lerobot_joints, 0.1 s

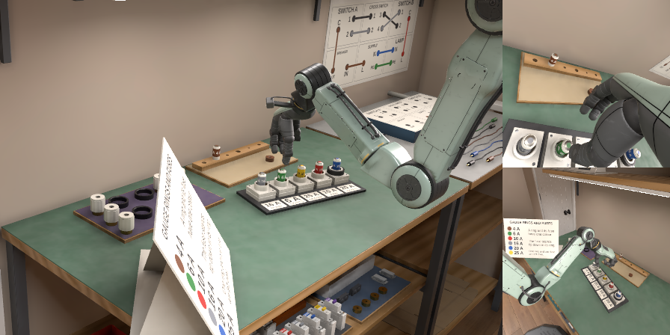R joints 11 8 114 -21 -91 30, 574 -152 113, 0 -1 -100, 68 -73 0, 55, tips 20 19 149, 31 93 150, 8 94 150, -13 49 80. Torso joints 724. Base. Camera -130 1282 723, 45 -81 -38, -86 -51 8
{"j1.pos": 10.5, "j2.pos": 8.1, "j3.pos": 114.3, "j4.pos": -21.3, "j5.pos": -91.1, "j6.pos": 30.0, "grip.pos": 48, "thumb_x.pos": 19.5, "thumb_y.pos": 19.3, "thumb_z.pos": 149.0, "index_x.pos": 31.1, "index_y.pos": 93.0, "index_z.pos": 150.2, "middle_x.pos": 8.2, "middle_y.pos": 93.6, "middle_z.pos": 149.9, "ring_x.pos": -13.3, "ring_y.pos": 48.6, "ring_z.pos": 79.7, "t1.pos": 724.4, "forward.pos": 0.0, "left.pos": 0.0, "turn_left.pos": 0.0}

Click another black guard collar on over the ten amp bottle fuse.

{"j1.pos": 3.5, "j2.pos": 11.1, "j3.pos": 110.3, "j4.pos": -25.1, "j5.pos": -92.8, "j6.pos": 36.6, "grip.pos": 48, "thumb_x.pos": 18.9, "thumb_y.pos": 18.4, "thumb_z.pos": 148.3, "index_x.pos": 31.1, "index_y.pos": 93.2, "index_z.pos": 150.1, "middle_x.pos": 8.4, "middle_y.pos": 94.1, "middle_z.pos": 150.0, "ring_x.pos": -13.2, "ring_y.pos": 48.8, "ring_z.pos": 79.7, "t1.pos": 724.3, "forward.pos": 0.0, "left.pos": 0.0, "turn_left.pos": 0.0}
